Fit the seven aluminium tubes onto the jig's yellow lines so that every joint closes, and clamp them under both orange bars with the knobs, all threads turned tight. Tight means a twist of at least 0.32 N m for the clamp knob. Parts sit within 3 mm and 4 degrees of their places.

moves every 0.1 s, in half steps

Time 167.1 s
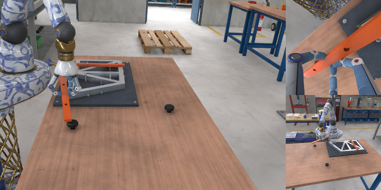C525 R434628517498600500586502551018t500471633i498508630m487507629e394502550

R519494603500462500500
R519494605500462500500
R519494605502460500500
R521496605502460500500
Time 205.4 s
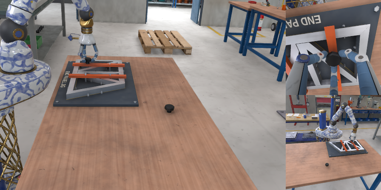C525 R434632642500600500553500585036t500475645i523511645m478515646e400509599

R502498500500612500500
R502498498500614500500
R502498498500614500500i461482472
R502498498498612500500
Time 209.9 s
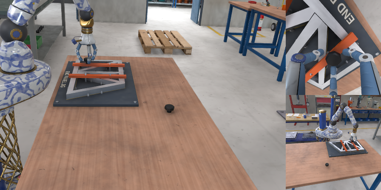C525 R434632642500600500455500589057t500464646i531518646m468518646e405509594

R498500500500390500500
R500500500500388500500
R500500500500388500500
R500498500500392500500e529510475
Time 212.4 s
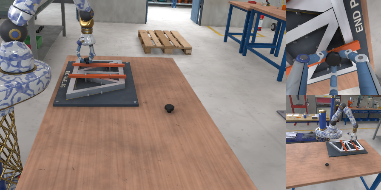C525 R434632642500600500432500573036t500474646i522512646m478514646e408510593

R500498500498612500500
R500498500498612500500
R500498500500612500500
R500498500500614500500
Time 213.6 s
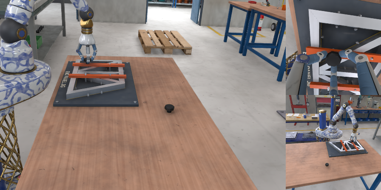C525 R434632642500600500592500461036t500474645i522512646m478514645e393509606

R502498498500614500500
R500498498500614500500
R500498498500612500500e483504515
R500498500500612500500
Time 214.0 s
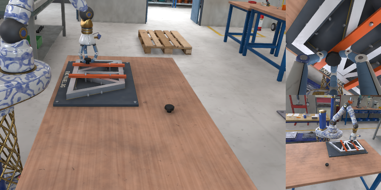C525 R434632642500600500530500405036t500474645i522512646m478514645e388510610

R500498500500614500500
R500498500500610500500
R502498500500592500500
R502498500502568500500t500531483i460481470
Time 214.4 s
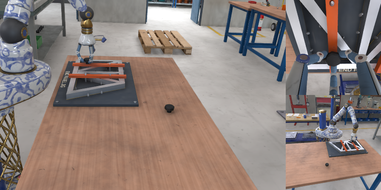C525 R434632642500600499452499412036t500474645i522512646m478514645e383512615

R502498500502538500500
R500498500500512500500
hold
hold
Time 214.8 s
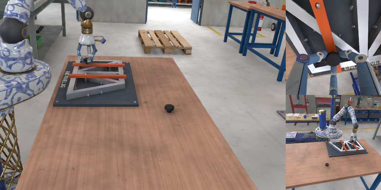C525 R434632642500600500438500422036t500474645i522513646m478514645e382513616

Rt500516493i477489489m521486489
Rt500501500i499500500m501500500
R502498500500498500500t500499500i501500500m500501500
R500498500500496500500t500499500i501500500m499500500
R500500500500492500500t500498500i501500500m499500500
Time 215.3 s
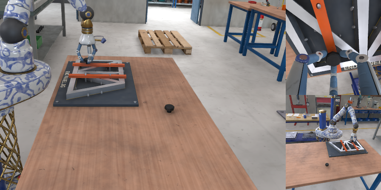C525 R434632642500600499439499421041t500472646i524514646m475515646e382512616

R500500498500486500500t500498500i501501500m499501500
R500500500500472500500t500493500i508504500m494504500
R500500500500458500500m493504500
R500498500502438500500m495502500
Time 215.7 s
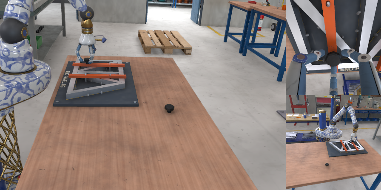C525 R434632642500600499456499410053t500465646i530517646m470518646e384512615

R500498498502420500500i502501500
R500500498500404498500t500499500
R500500500500394498500
R500498500500390500500
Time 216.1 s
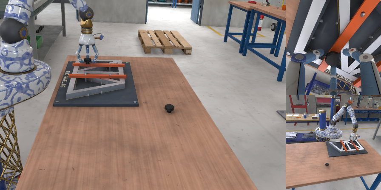C525 R434632642500600500526500404057t500464646i532518646m468518646e388510610

R500498500500388500500
R500500500500388500500
R500500500500390500500
R500500500500388500500
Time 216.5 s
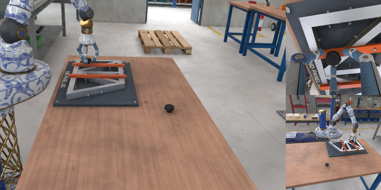C525 R434632642500600500590500457057t500464646i532518646m468518646e393509606

R500500500500390500500
R500500500500388500500
R500498500500388500500
R500498500500388500500
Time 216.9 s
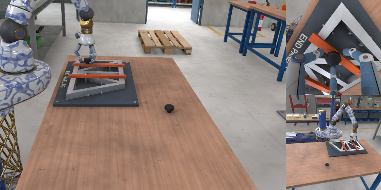C525 R434632642500600500591500541057t500464646i532518646m468518646e397509602

R500500500500388500500
R500500500500390500500
R500500500500388500500
R500500500500390500500
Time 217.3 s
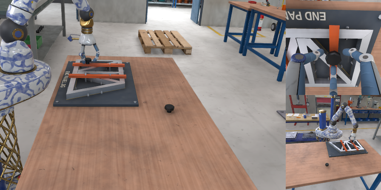C525 R434632642500600500529500596057t500464646i532518646m468518646e402509597

R500500500500388500500
R500500500500388500500
R500500500500390500500
R500500500500390500500
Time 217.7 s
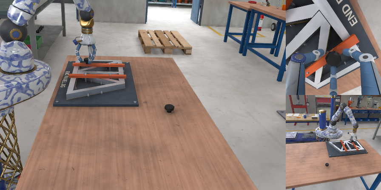C525 R434632642500600500446500584057t500464646i532518646m468518646e407510593

R500500500500390500500
R500500500502388500500e529508475
R498500498502390500500
R500500498500410498500
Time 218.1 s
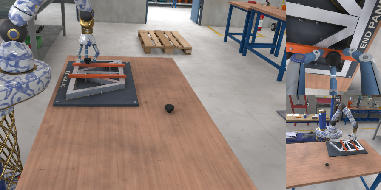C525 R434632642500600500401500514057t500464646i532518646m468518646e413512588

R500498500500434498500
R498500500500462500500
R500500500
hold
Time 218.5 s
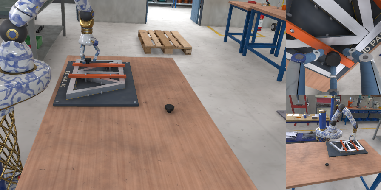C525 R434632642500600500402500482057t500464646i532518646m468518646e415513587

hold
Rt500502500i498499500m502499500
R500500500500502500500t500504500i496498500m504498500
Ri496498500
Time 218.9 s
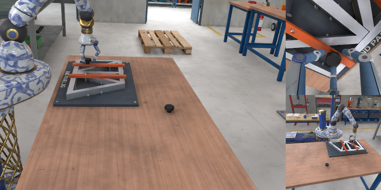C525 R434632642500600500402500483052t500466646i529517646m471517646e415513587

R500500500500504500500t500504500i496498500m504498500
R500500500500506500500t500504500i496498500m504498500
R500498500500510500500i496498500m504497500
R500498500500520500500t500504500i496498500m504497500
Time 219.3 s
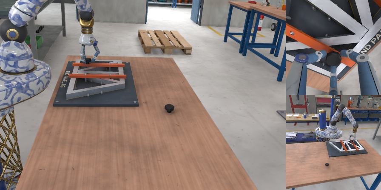C525 R434632642500600500401500489042t500471646i525514647m475515646e414512587

R500500500500534500500i496498500m504497500
R500500500500558500500t500504501i499500500m499500500
R500500500500578500500t500511496i484491493m515490493
R500500500500596500500t500523488i469483481m530482481
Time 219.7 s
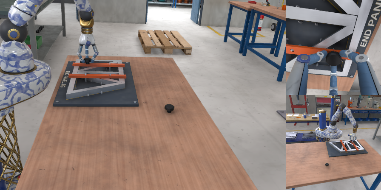C525 R434632642500600500408500538038t500474646i523513646m477514646e411511589

R500500500500608502500t500532481i460477469m540476469
R500500500500612502500m539477470
R500498500500612500500m538477471
R500498500500614500500t500530483
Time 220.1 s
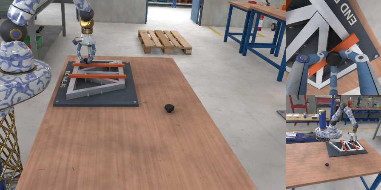C525 R434632642500600500469500595036t500475645i523512646m478514645e406510594

R500498500500614500500i460479470
R500498500500612502500
R500498500500612502500
R500498500498614500500
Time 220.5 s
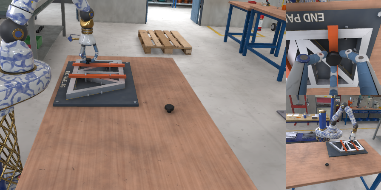C525 R434633642500600500543500590036t500475645i523513646m478514645e401509598

R500498500498612500500
R502498500500612500500
R502498500500614500500
R502498500500614500500
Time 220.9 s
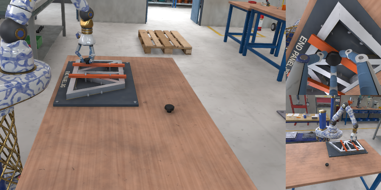C525 R434633642500600500599500514036t500474645i523512646m478514645e396509603

R502498500500612500500e485500513
R502498500500614500500
R502498500500614500500
R502498500500612500500
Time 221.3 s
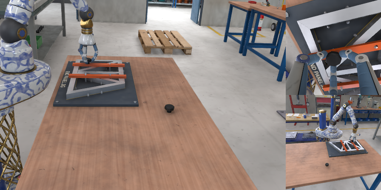C525 R434633642500600500575500433036t500474645i523512646m478513645e392509607

R502498500500612500500
R502498498500614500500
R502498498500614500500
R502498498500612500500
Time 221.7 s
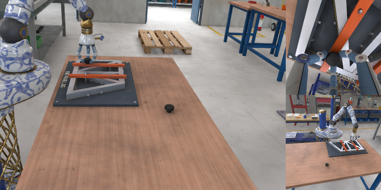C525 R434633642500600500497500400036t500474645i523513646m477513645e387511612

R502498498500608500500
R502498498500592500500
R502498498500570500500
R502498498500538500500
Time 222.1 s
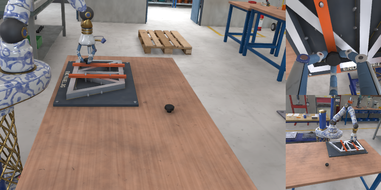C525 R434633642500600500439500420036t500474645i523512646m478514645e383512616

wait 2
Rt500524488i468484480m530482481
Rt500508497i488494496m511493496
R502498498500498500500t500499500i500500501m500500501
R502498498500496500500t500499500i501500500m499500500
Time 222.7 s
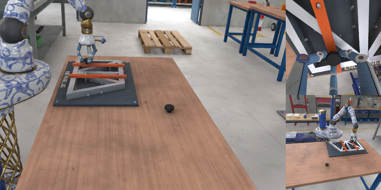C525 R434632642500600500438500422039t500473646i524513647m476515646e382513616

R502500498500490500500t500499499i501501499m499500499
R502500498500484500500t500499499i501501499m499501499
R500500498500472500500t500495500i506503500m496503500
R500500500500458500500t500492501i507504500m494504500
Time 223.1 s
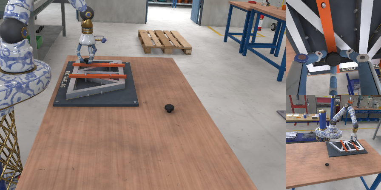C525 R434632642500600500445500416043t500471645i525514646m473515646e383512615

R500500500500438500500
R498500500500422500500i503502500m497501500
R498500500502418500500
R500500500502420500500
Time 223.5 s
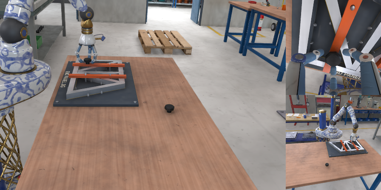C525 R434633642500600500501500400057t500464646i532518646m468519646e387511612

R500500500500420500500
R500498500500420500500
R500498500500420500500
R500500500500422498500
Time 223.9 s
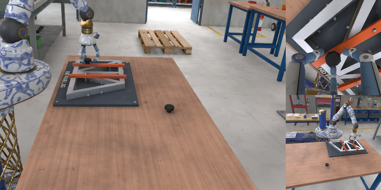C525 R434632642500600500559500419057t500464646i532518646m468518646e390510609

R500500500500428500500
R500500498500438500500
R500500498500464500500
R500498500500488500500
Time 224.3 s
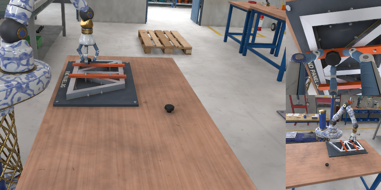C525 R434633641500600500587500451057t500464646i532518646m468518646e392509606

hold
R500500500
hold
hold
R500500500500502500500t500504500i496498500m504498500
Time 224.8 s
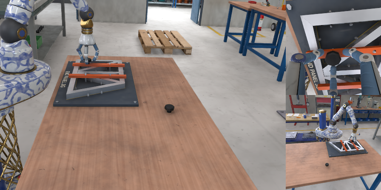C525 R434633642500600500588500452057t500464646i532518646m468518646e393509606

hold
R500498500500502500500t500504500m504498500
R500498500500504500500t500504500i496498500m504498500
R500500500500506500500m504498500
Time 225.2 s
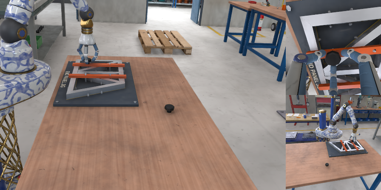C525 R434632642500600500587500451047t500469646i528516646m473516646e392509606

R500500500500510500500t500504500i497498500m504498500
R500500500500520500500t500504500i497498500m503498500
R500500500500534500500t500499500i497498500m503498500
R500500500500558500500i497498500m499500500
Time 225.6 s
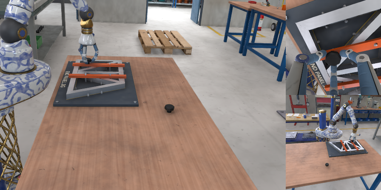C525 R434632642500600500578500438041t500471646i525513646m476515647e391509607

R500500500500578500500t500507498i492497497m507494497
R500500500500582502500t500521492i476488488m523484487
R500500498500584502500t500532484i464482475m535476474
R500500500500586500500t500533481i460482471m537473470
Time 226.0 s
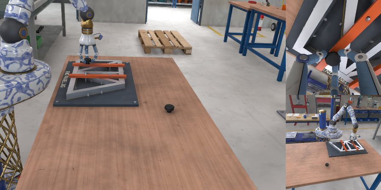C525 R434633642499600500520500402036t500473646i524507645m482518645e388510611

R500498500500586500500m534472472
R502498500500586500500t500532482i459486471m532470472e484504511
R502498500500582500500i458487472m530469473
R502498500500560500500i457488472m529468473
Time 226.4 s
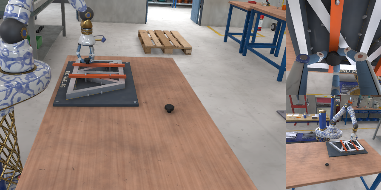C525 R434633642500600501461500408036t500474645i526505645m485520645e385512614

R504498500498536500500i457490472m528467473
R500500500500498500500i456491472m526466473
hold
Ri455491472m526465473
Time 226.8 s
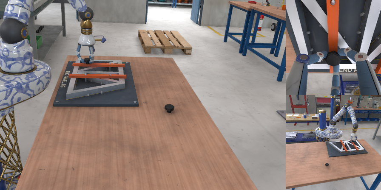C525 R434633642500600501459501409036t500474645i526506645m484519645e384512614

Ri455491471m527465473
hold
Rt501529485i458489473m528467474
Rt500514495i481493492m515484491
Rt500499500i500500501m501500500
Ri500501500m499500500
Rt500499500i500501500m498500500
Rt500499500i500501500m498500500
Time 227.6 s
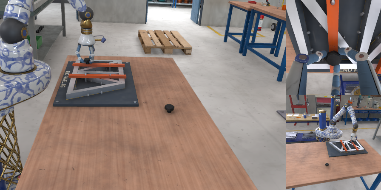C525 R434633642500600501459500409041t500471646i529507646m483521645e384512614

Rt500497500i502502500m497501500
Rt500491500i506508500m488502500
Ri504510501m487499501
Rt500496501i502508501m490497501
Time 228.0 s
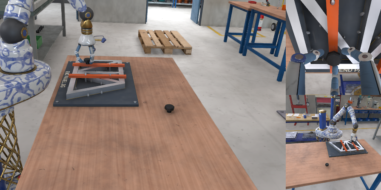C525 R434633642500600501458500409056t500463646i533515646m471521646e384512614

hold
R500488500i500502500
R500472500m499499500
R500464498i500501500
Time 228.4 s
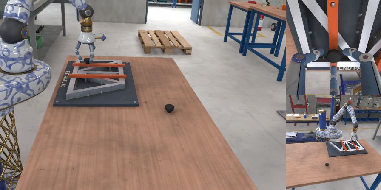C525 R434630642500600501458501409057t500463647i532518646m469519646e383510613

R500464498
R502470500
R500482502
R500490500
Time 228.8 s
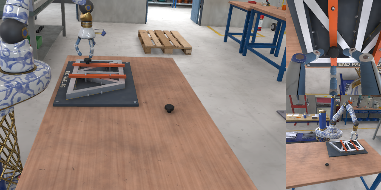C525 R434623642500600501458501409058t500463647i532518646m469518646e381508609

hold
hold
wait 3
B499498500
B495494500
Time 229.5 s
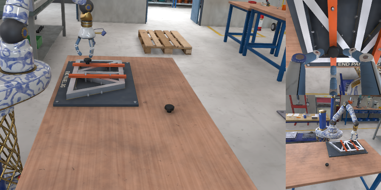C525 R434623641500600500458500409058t500463647i532518646m468518646e381508609

B491489500
B486484500
B483480500
B479475499
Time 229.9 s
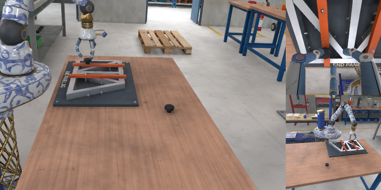C525 R436623633500600500458500409058t500463647i532518646m468518646e383508600

B476471499
B474468499
B472466500
B469464500
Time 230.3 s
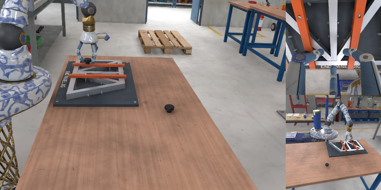C525 R441623618500600500458500409058t500463647i532518646m468518646e388508583

B468462499
B468461499
B469462499
B469462499
